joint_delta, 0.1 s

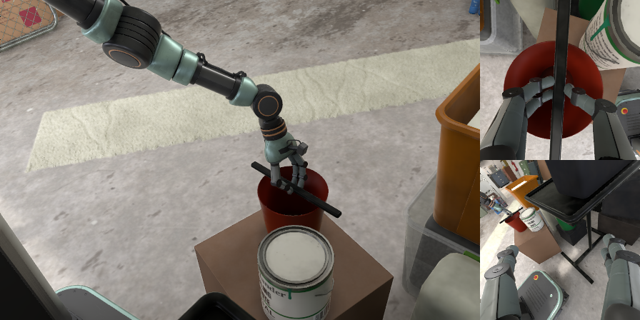R joints -44 63 103 150 -31 -8, 362 -325 909, 55 69 -47, 65 -71 -27, 126, tips 0 -75 146, 12 74 147, -12 74 147. L joints 17 33 32 58 -46 32, 457 553 692, 33 -7 -94, -21 -98 0, 12, tips 0 14 145, 12 -16 146, -12 -16 146. Torso joints 800. Camera 814 -122 1458, -45 60 -66, 84 54 -9

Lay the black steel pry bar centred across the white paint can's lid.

R501499499499499501500 L425515666453460639488t500470482i500525488m500526488
